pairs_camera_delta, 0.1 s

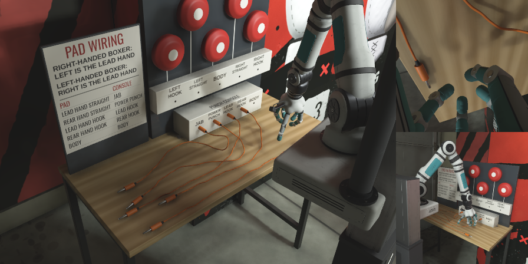R 367 -47 1598, -1 64 76, 41 -69 59, 103, tips 0 -119 127, 19 -7 147, 18 25 147, -18 25 147, -20 -6 146. Base. Camera 942, 1 -83 -56

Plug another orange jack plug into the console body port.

position x=+22 y=+12 z=-13 rotation rx=-0.6 ry=+8.2 rz=+7.0 grip=+1 thumb thumb_x=+0 thumb_y=+0 thumb_z=+0 index index_x=+0 index_y=+0 index_z=+0 middle middle_x=+0 middle_y=+0 middle_z=+0 ring ring_x=+0 ring_y=+0 ring_z=+0 little little_x=+0 little_y=+0 little_z=+0 | base forward=+0 left=+0 turn_left=+0.0
